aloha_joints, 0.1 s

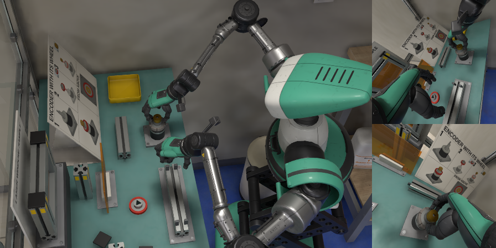R joints 130 56 -125 121 65 -61 75, 508 -182 110, 0 0 -100, 100 -4 0, 38, tips 15 20 124, 24 73 125, 6 73 125, -10 40 66, -22 39 59. L joints 101 51 -75 125 76 -77 46, 439 64 204, 0 0 -100, -87 50 0, 68, tips 15 -5 124, 24 -88 126, 6 -89 126, -10 -40 66, -22 -39 60. Torso joints 241. Base. Camera 437 942 1502, -2 -62 -78, -100 -2 4
[1.759, 0.892, -1.307, 2.188, 1.326, -1.349, 0.805, 0.71, 0.015, -0.005, 0.124, 0.024, -0.088, 0.126, 0.006, -0.089, 0.126, -0.010, -0.040, 0.066, -0.022, -0.039, 0.060, 2.269, 0.972, -2.180, 2.114, 1.136, -1.057, 1.310, 0.40, 0.015, 0.020, 0.124, 0.024, 0.073, 0.125, 0.006, 0.073, 0.125, -0.010, 0.040, 0.066, -0.022, 0.039, 0.059, 0.241, 0.000, 0.000, 0.000]

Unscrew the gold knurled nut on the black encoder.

[1.758, 0.892, -1.307, 2.187, 1.325, -1.348, 0.804, 0.71, 0.015, -0.005, 0.124, 0.024, -0.088, 0.126, 0.006, -0.089, 0.125, -0.010, -0.040, 0.067, -0.020, -0.039, 0.060, 2.216, 0.796, -2.119, 2.056, 1.159, -1.383, 1.815, 0.40, 0.015, 0.021, 0.124, 0.024, 0.073, 0.125, 0.006, 0.073, 0.125, -0.010, 0.040, 0.065, -0.021, 0.039, 0.059, 0.241, 0.000, 0.000, 0.000]
